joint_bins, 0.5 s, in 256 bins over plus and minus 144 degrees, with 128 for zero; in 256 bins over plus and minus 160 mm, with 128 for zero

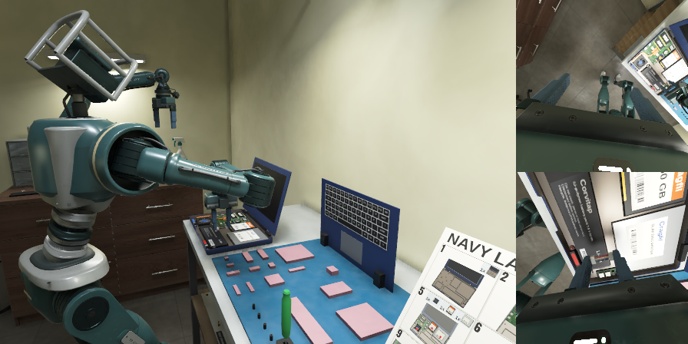R joints 67 47 -80 116 -106 91 8, 389 -173 66, -1 0 -100, 87 -50 -1, 39. L joints 142 37 -124 80 -52 99 -146, 472 250 406, 0 0 -100, 0 -100 0, 110. Torso joints 406. Base. Camera -331 -921 490, 76 61 -21, 62 -78 -1

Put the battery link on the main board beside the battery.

131 109 128 108 127 128 126 57 128 128 128 128 128 128 128 255 128 128 128 128
